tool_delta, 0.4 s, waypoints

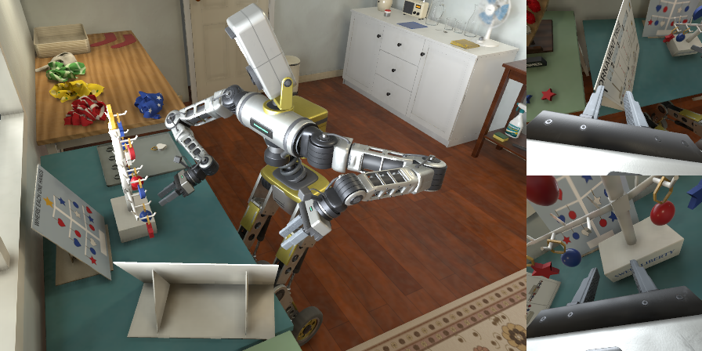R -349 905 1118, -80 48 -35, -29 19 94, 56. L 75 709 722, -69 72 -8, -6 5 100, 36. Base. Camera 1026, 1 58 82, 100 -2 0

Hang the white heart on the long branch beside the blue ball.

R507663494496482517500 L500500500 B500500500
